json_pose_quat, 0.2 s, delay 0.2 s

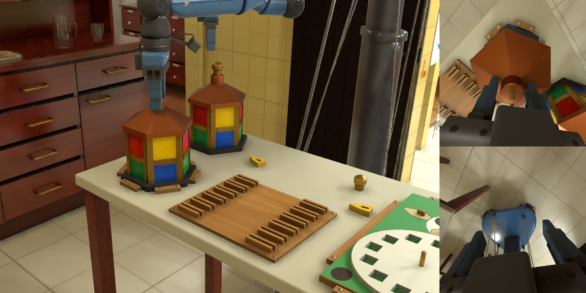R 449 -105 205, 0 0 -100, 0 -100 0, 94. L 598 507 184, 0 0 -100, -9 -100 0, 46. Base. Camera 519 1627 526, -6 -92 -38, -100 6 1
{"right": {"position": [0.449, -0.105, 0.205], "rotation": [0.000, 1.000, 0.000, 0.000], "gripper": 0.094}, "left": {"position": [0.598, 0.507, 0.184], "rotation": [0.000, 0.999, -0.044, 0.000], "gripper": 0.046}, "base": [0.000, 0.000, 0.000]}

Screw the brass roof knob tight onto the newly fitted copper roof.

{"left": {"position": [0.598, 0.507, 0.186], "rotation": [-0.001, 0.999, -0.044, 0.001], "gripper": 0.062}}
